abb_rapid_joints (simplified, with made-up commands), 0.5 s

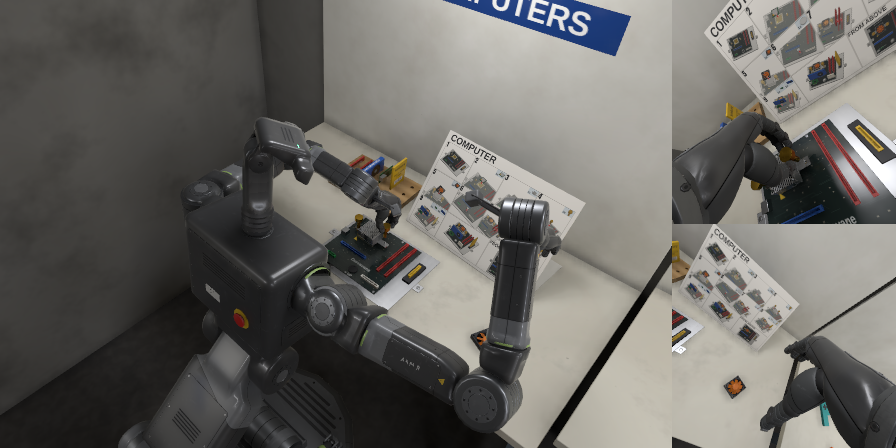R joints 150 86 -86 107 97 -108 22, 341 -446 333, 0 0 -100, 100 0 0, 96, tips 15 -12 123, 21 106 124, 4 106 125, -13 107 122, -28 104 102. L joints 93 11 -79 113 52 -105 92, 439 -47 97, 0 0 -100, -100 1 0, 18, tips 14 -31 124, 23 -63 125, 7 -64 125, -11 -43 56, -22 -42 51. Torso joints 204. Base. Camera -424 -666 1110, 53 49 -69, 69 -72 1
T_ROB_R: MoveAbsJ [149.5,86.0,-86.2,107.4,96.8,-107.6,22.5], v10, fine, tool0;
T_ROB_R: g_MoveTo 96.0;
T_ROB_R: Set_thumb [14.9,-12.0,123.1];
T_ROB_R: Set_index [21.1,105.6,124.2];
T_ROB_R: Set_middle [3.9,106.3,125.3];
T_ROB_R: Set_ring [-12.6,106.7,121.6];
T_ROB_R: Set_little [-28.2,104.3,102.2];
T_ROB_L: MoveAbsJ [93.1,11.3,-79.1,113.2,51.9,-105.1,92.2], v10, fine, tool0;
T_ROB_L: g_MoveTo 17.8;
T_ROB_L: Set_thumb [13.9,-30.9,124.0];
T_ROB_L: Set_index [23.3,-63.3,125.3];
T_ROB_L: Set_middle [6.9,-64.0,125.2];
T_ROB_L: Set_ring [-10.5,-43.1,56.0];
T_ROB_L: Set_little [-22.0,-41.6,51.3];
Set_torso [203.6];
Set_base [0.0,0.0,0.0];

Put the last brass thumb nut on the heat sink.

T_ROB_R: MoveAbsJ [149.6,85.9,-86.1,107.3,96.8,-107.7,22.5], v10, fine, tool0;
T_ROB_L: MoveAbsJ [93.9,11.2,-81.6,112.9,52.4,-103.6,94.2], v30, fine, tool0;
T_ROB_L: g_MoveTo 3.1;
T_ROB_L: Set_thumb [14.6,-43.0,120.7];
T_ROB_L: Set_index [22.5,-58.4,123.1];
T_ROB_L: Set_middle [6.6,-57.5,122.8];
T_ROB_L: Set_ring [-10.7,-43.4,55.9];
T_ROB_L: Set_little [-21.3,-40.8,52.1];
